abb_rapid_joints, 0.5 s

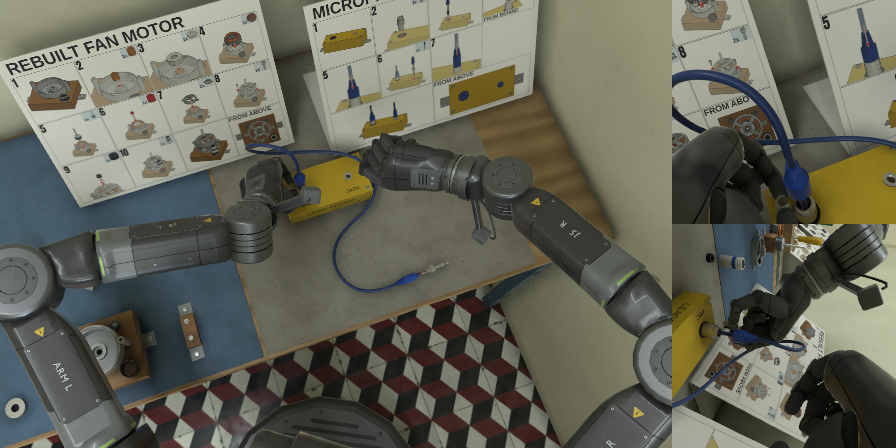R joints 134 31 -131 89 23 26 23, 626 -18 990, 73 44 -52, -46 88 11, 13, tips 17 28 107, 17 67 108, 6 43 74, -10 40 66, -22 39 59. L joints 118 42 -109 113 53 -66 119, 580 129 874, 21 -35 -91, -89 -46 -3, 2, tips 18 -34 106, 19 -57 108, 6 -45 62, -10 -43 56, -22 -42 51. Torso joints 168. Base. Camera 200 4 1876, 31 4 -95, 14 -99 0
T_ROB_R: MoveAbsJ [133.7,31.0,-130.6,89.2,22.5,26.1,22.7], vmax, fine, tool0;
T_ROB_R: g_MoveTo 12.6;
T_ROB_R: Set_thumb [16.8,27.5,106.7];
T_ROB_R: Set_index [17.3,66.8,107.9];
T_ROB_R: Set_middle [5.7,43.4,74.3];
T_ROB_R: Set_ring [-9.8,40.3,66.0];
T_ROB_R: Set_little [-21.5,38.8,59.1];
T_ROB_L: MoveAbsJ [117.5,42.0,-109.5,113.5,52.6,-66.3,118.8], vmax, fine, tool0;
T_ROB_L: g_MoveTo 1.8;
T_ROB_L: Set_thumb [18.0,-34.1,106.2];
T_ROB_L: Set_index [18.6,-56.7,107.7];
T_ROB_L: Set_middle [6.4,-45.2,62.4];
T_ROB_L: Set_ring [-9.9,-42.9,56.2];
T_ROB_L: Set_little [-21.9,-41.6,50.9];
Set_torso [168.2];
Set_base [0.0,0.0,0.0];

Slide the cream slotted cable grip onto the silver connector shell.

T_ROB_R: g_MoveTo 12.7;
T_ROB_R: Set_thumb [16.5,26.7,106.8];
T_ROB_R: Set_index [17.2,66.7,107.9];
T_ROB_R: Set_middle [6.0,43.6,74.2];
T_ROB_R: Set_ring [-9.9,40.5,65.5];
T_ROB_R: Set_little [-21.3,38.8,59.2];
T_ROB_L: MoveAbsJ [117.0,40.1,-109.0,111.6,52.9,-66.3,118.9], vmax, fine, tool0;
T_ROB_L: g_MoveTo 0.1;
T_ROB_L: Set_thumb [18.9,-43.2,102.5];
T_ROB_L: Set_index [20.6,-46.9,101.1];
T_ROB_L: Set_middle [6.4,-44.8,62.8];
T_ROB_L: Set_ring [-10.0,-42.7,56.1];
T_ROB_L: Set_little [-21.4,-41.2,51.2];
Set_base [0.1,0.0,0.0];
